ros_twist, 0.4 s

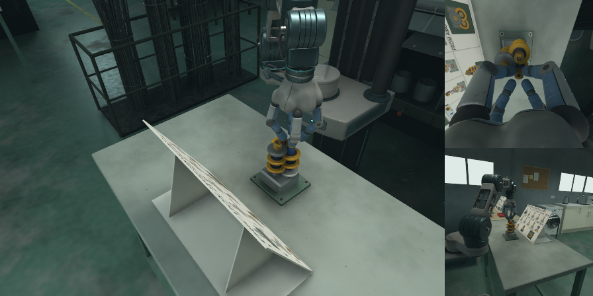R 432 215 1034, 0 0 -100, -72 69 0, 23, tips 0 -21 157, 21 0 157, 0 21 157, -21 0 157. Base. Camera 894 598 1503, -41 -64 -65, -80 59 -6

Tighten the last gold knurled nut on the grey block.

twist: {linear: {x: -0.001, y: -0.001, z: -0.013}, angular: {x: -0.02, y: 0.00, z: 2.07}}
gripper: {position: 0.023}
thumb: {thumb_x: 0.000, thumb_y: 0.000, thumb_z: 0.000}
index: {index_x: 0.000, index_y: 0.000, index_z: 0.000}
middle: {middle_x: 0.000, middle_y: 0.000, middle_z: 0.000}
ring: {ring_x: 0.000, ring_y: 0.000, ring_z: 0.000}
cmd_vel: {linear: {x: 0.000, y: 0.000}, angular: {z: 0.000}}
